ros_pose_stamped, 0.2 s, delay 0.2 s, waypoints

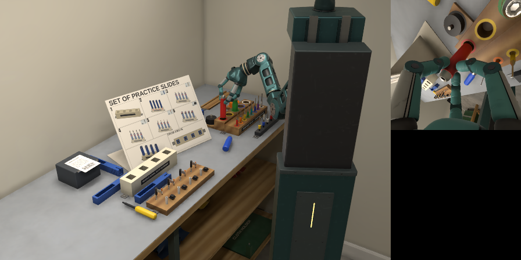R 488 299 138, -22 45 -87, -44 -84 -32, 18, tips 0 -21 152, 8 5 146, -19 11 152. Base. Camera -1316 272 922, 88 8 -46, 8 -100 -2
pose: {position: {x: 0.4881, y: 0.2988, z: 0.1380}, orientation: {x: -0.945, y: 0.200, z: 0.161, w: 0.203}}
gripper: {position: 0.0182}
thumb: {thumb_x: 0.0000, thumb_y: -0.0211, thumb_z: 0.1519}
index: {index_x: 0.0084, index_y: 0.0048, index_z: 0.1457}
middle: {middle_x: -0.0186, middle_y: 0.0107, middle_z: 0.1519}
base: {forward: 0.0000, left: 0.0000, turn_left: 0.000}

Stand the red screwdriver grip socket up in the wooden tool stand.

pose: {position: {x: 0.4881, y: 0.2988, z: 0.1280}, orientation: {x: -0.944, y: 0.202, z: 0.163, w: 0.206}}
gripper: {position: 0.0038}
thumb: {thumb_x: 0.0000, thumb_y: -0.0083, thumb_z: 0.1461}
index: {index_x: 0.0089, index_y: 0.0053, index_z: 0.1461}
middle: {middle_x: -0.0027, middle_y: -0.0002, middle_z: 0.1430}
